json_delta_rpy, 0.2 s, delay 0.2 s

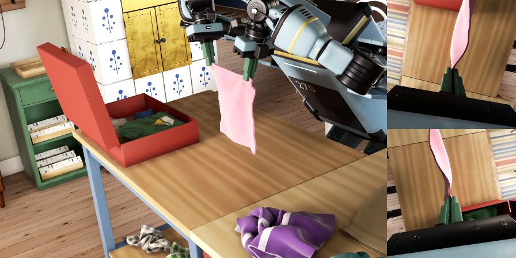R 502 -52 304, 13 37 -92, 99 0 15, 2. L 501 156 299, 13 -27 -95, -99 0 -14, 3. Base. Camera 1375 1458 791, -43 -82 -38, -86 50 -11

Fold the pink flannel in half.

{"right": {"grip": 0.00}, "left": {"grip": 0.01}}
